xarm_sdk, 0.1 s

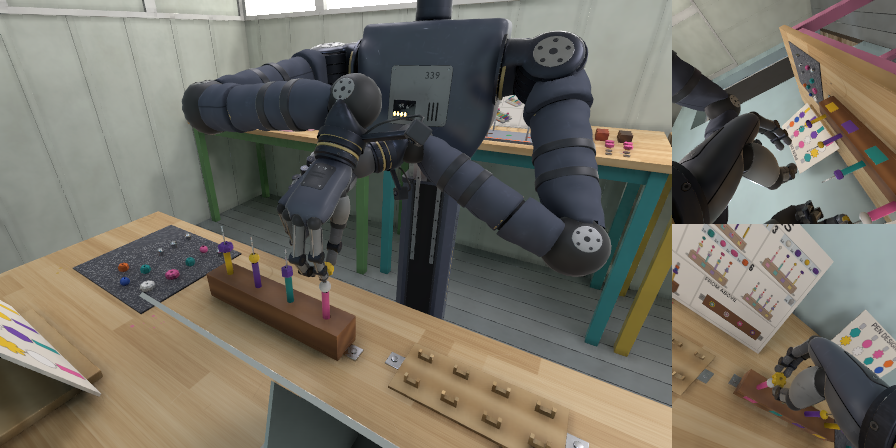R 531 -3 137, 0 0 -100, 99 -13 0, 18, tips 14 29 125, 24 62 126, 6 62 125, -10 42 57, -22 41 52. L 408 -97 169, 96 -11 -26, 12 99 0, 28, tips 15 -25 124, 24 -69 126, 6 -68 125, -10 -40 66, -21 -39 60. Base. Camera 885 204 407, -79 -41 -46, -45 89 -3
right.set_servo_cartesian([531.4, -2.9, 137.3, 179.9, -0.1, 82.7])
right.set_gripper_position(160)
right.move_thumb(13.5, 28.7, 124.7)
right.move_index(24.3, 61.5, 126.2)
right.move_middle(6.3, 62.1, 124.9)
right.move_ring(-9.9, 42.3, 56.8)
right.move_little(-22.1, 41.0, 51.9)
left.set_servo_cartesian([408.4, -97.2, 168.6, 179.5, 74.9, 172.6])
left.set_gripper_position(249)
left.move_thumb(14.7, -25.4, 124.1)
left.move_index(24.0, -68.7, 125.7)
left.move_middle(6.3, -68.3, 125.4)
left.move_ring(-9.8, -40.4, 65.9)
left.move_little(-21.4, -38.6, 59.8)
base.move(0.0, 0.0, 0.0)

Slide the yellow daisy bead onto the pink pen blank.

right.set_servo_cartesian([531.6, -2.9, 127.3, 179.8, -0.1, 82.6])
right.set_gripper_position(26)
right.move_thumb(14.9, 38.6, 122.2)
right.move_index(22.9, 54.2, 123.7)
right.move_middle(6.2, 59.7, 124.0)
right.move_ring(-10.0, 42.8, 55.9)
right.move_little(-21.3, 41.5, 51.6)
left.set_servo_cartesian([408.3, -97.4, 168.6, 179.4, 74.9, 172.6])
left.move_thumb(14.8, -24.9, 124.0)
left.move_index(24.0, -68.7, 125.6)
left.move_middle(6.3, -68.4, 125.4)
left.move_ring(-9.8, -40.4, 65.6)
left.move_little(-21.2, -38.6, 59.9)
